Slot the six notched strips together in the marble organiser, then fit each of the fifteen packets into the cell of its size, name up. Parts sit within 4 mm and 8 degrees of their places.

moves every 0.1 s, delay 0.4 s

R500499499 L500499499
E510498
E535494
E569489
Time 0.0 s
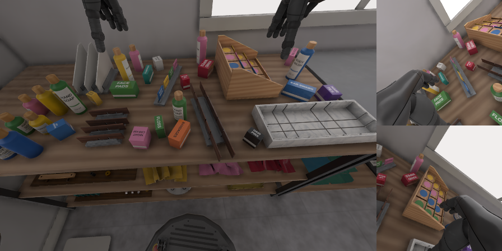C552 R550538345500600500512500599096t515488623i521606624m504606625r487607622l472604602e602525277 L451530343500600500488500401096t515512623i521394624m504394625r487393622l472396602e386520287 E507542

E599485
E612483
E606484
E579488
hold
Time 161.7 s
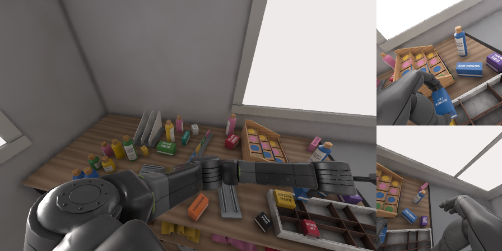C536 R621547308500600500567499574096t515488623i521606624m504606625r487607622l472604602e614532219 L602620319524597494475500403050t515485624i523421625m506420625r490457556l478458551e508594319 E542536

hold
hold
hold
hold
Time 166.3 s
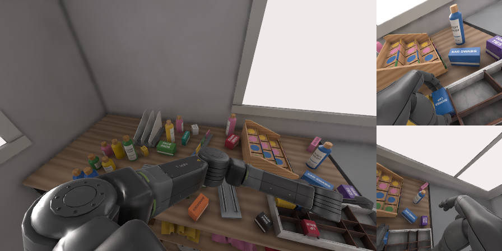C536 R621547308500600500567500574096t515488623i523606624m506606625r490540568l479538564e614532219 L604641318525597495479500402050t515485624i524421625m506420625r490457556l478458551e511588320 E542536

Lt500501500i500498500m500498500
Rl500500499 Lt500502500i500497500m500497500
L499496500t500507500i500494500m500494500r500501502l500501501
L498486500t500511500i500489500m500489500l500501502
L498477500501501500500m500492500r500502506l501502505
L495473500501506500500r500501504l500501503
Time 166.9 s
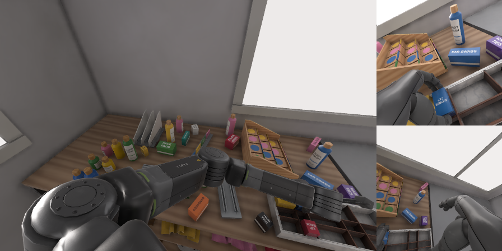C536 R621547308500600500567500574096t515488623i523606624m506606625r491540566l479539560e614532219 L604641318525597495479500402055t515488624i524418625m507418625r490457556l478458551e511588320 E542536

L491476501500511501500l501502504
L483480504500516501500r500500502l501502503e479489526
L478484505500519501500l501501504e472490529
L472488506501522501500r500500502l500500502e467492530
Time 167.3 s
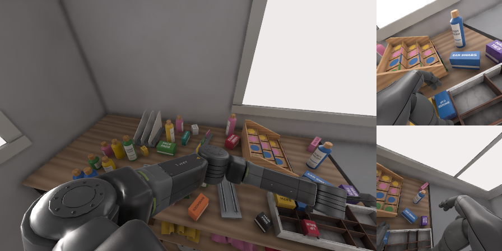C536 R621547308500600500567500574096t515488623i523606624m506606625r491540566l479539560e614532219 L604636318525597495479501402075t515498624i524408625m507408625r490459561l478460554e511587321 E542536

L471490505501522502500r500500502e465493528
L470492505501522502500r500500502l500500501
L470492505500521502500
L470492505500521501500r500500501
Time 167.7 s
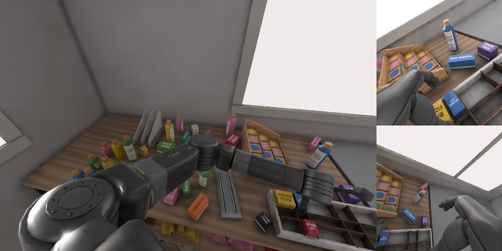C536 R621547308500600500567500574096t515488623i523606624m506606625r491540566l479539560e614532219 L598629319522597491458501409077t515499624i524407625m507408625r490459563l479461559e504583329 E542536

L470492505501521501500
L469493505501522501500
L469493505501521501500
L469494505501521501500e465486513
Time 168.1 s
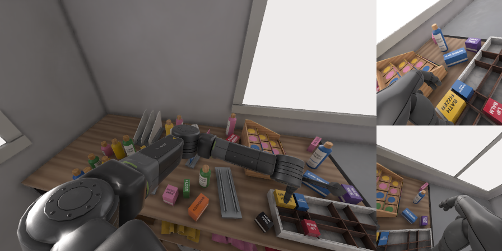C536 R621547308500600500567500574096t515488623i523606624m506606625r491540566l479539560e614532218 L587626321516598486434500425077t515499624i524407625m507408625r490459565l479461560e491580339 E542536

L470494505502521501500
L470494505502522501500
L469494505501522501500
L469495504501521501500
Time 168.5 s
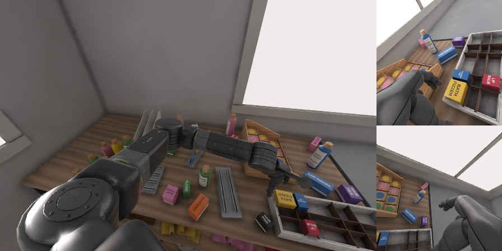C536 R621547308500600500567500574096t515488623i523606624m506606625r491540566l479539560e614532218 L575624322511598484416501446077t515499624i524407625m507408625r490459566l479461560e476577345 E542536

L470495504502521501500
L471495504502521501500
L472495504502521500500
L476496503501519500500
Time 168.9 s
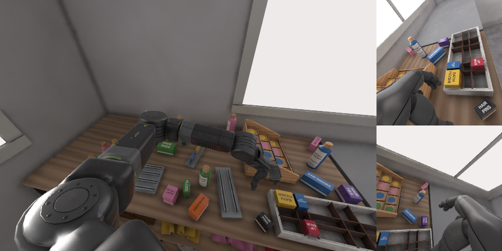C536 R621547308500600500567500574096t515488623i523606624m506606625r491540566l479539560e614532218 L564622324505599484404501472077t515499624i524407625m507408625r490459566l479461560e464572349 E542536

L482497502501515500500
L488498501501510500500
L493499500501507500500
hold
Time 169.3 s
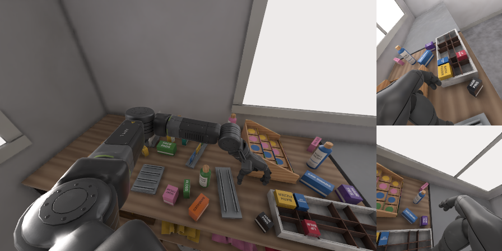C536 R621547308500600500567500574096t515488623i523606624m506606625r491540566l479539560e614532218 L553620326501599486400501499077t515499624i524407625m507408625r490459566l479461560e453569350 E542536

hold
hold
hold
hold
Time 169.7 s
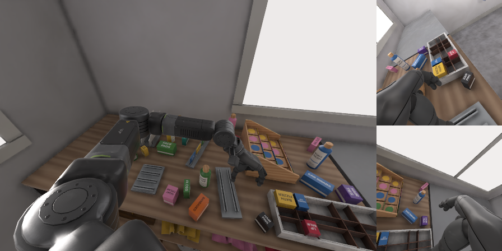C536 R622547308500600500567500574096t515488623i523606624m506606625r491540566l479539560e614532218 L549620327499599487401501512077t515499624i524407625m507408625r490459566l479461560e448568350 E542536

L500499499
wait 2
L500499499
R499502499 L500502499e502508499
R500509499e501510501 L500509499e501524498
R500519500e502520501 L500519499e501542497
R500527500e504527502 L499527499500500501500e501553496
R500530500e505529501 L500530499e502554495
R500526499500500500500e505526501 L500526499e501546496
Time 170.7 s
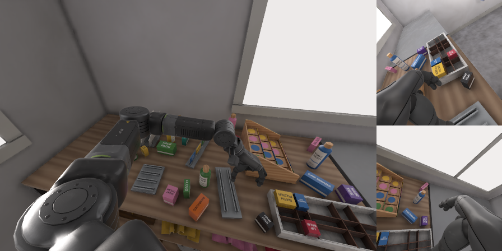C536 R621547308500600500567499574096t515488623i523606624m506606625r491540566l479539560e614532218 L549620327499599487401501512077t515499624i524407625m507408625r490459566l479461560e449569350 E542536

R500522498e504524501 L500522498e501540497
R499517498e503520502 L499517499e501537498
R498511498e502518503 L499512499e503536499
R498503498 Le503526499
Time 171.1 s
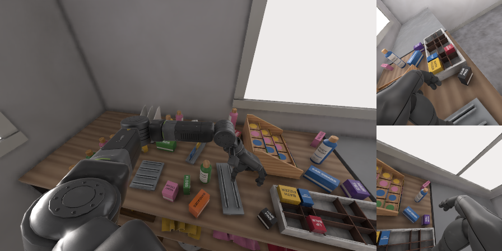C537 R620548307500600500567500574096t515488623i523606624m506606625r491540566l479539560e614532217 L547622325498599487401500512077t515499624i524407625m507408625r490459566l479461560e447578347 E542536

L500499499
hold
hold
hold
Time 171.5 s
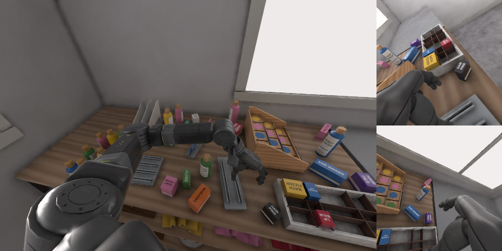C538 R618547304500600500567500574096t515488623i523606624m506606625r491540566l479539560e613532215 L545621323498599487401500512077t515499624i524407625m507408625r490459566l479461560e446584343 E542536

hold
E488500
E462502
E428505
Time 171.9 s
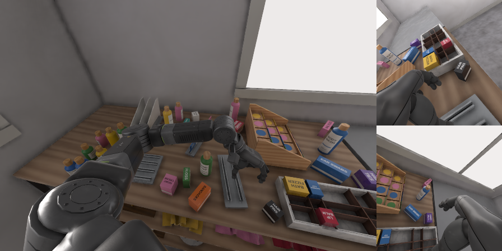C538 R617545304500600500567500574096t515488623i523606624m506606625r491540566l479539560e613531215 L545619322498599487401500512077t515499624i524407625m507408625r490459566l479461560e446585343 E542536

E394508
E369509
E358510
E360510
